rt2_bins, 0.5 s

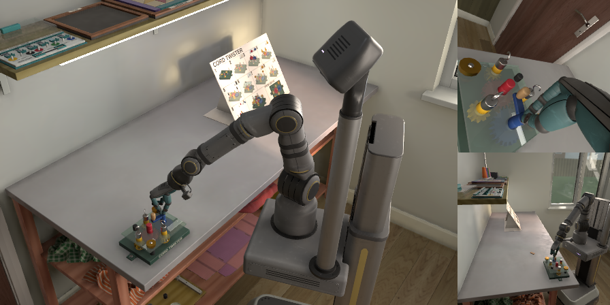R 457 123 88, 1 1 -100, 98 20 1, 0, tips 13 33 104, 14 42 105, 6 37 58. Base. Camera -90 1171 1110, 25 -79 -57, -95 -30 0

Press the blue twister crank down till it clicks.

0 132 128 139 130 127 128 253 128 128 128 128 128 128 128 128 127 128 128 128
